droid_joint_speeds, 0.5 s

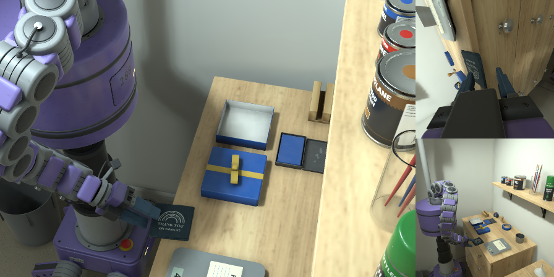R joints 63 36 22 27 -93 -20 51, 266 -210 4, 81 8 -58, -57 -6 -82, 50. Torso joints 369. Camera 604 -936 1212, -16 63 -76, 97 25 0

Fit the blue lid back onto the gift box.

[-0.13, -0.01, -0.02, 0.01, 0.17, -0.03, -0.01, 0.46, 0.000]
